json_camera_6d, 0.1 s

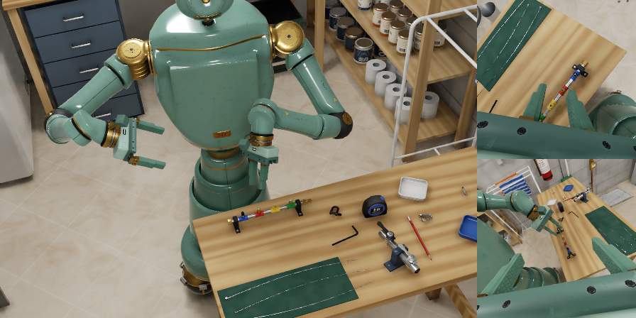R -209 -31 1593, 88 22 42, 10 78 -62, 110. L 56 71 1783, -8 96 27, -63 -26 73, 34. Base. Camera 1456, -7 -72 -69
{"right": {"position": [-0.209, -0.031, 1.593], "rotation": [0.467, -0.590, -0.658, 0.103, 0.776, -0.622], "gripper": 0.110}, "left": {"position": [0.056, 0.071, 1.783], "rotation": [-0.775, 0.113, -0.622, -0.627, -0.258, 0.735], "gripper": 0.034}, "base": [0.000, 0.000, 0.000]}

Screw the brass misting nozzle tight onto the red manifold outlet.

{"right": {"position": [-0.209, -0.031, 1.593], "rotation": [0.468, -0.590, -0.658, 0.103, 0.776, -0.622], "gripper": 0.110}, "left": {"position": [0.056, 0.069, 1.782], "rotation": [-0.758, 0.105, -0.644, -0.648, -0.237, 0.724], "gripper": 0.034}, "base": [0.000, 0.000, 0.000]}
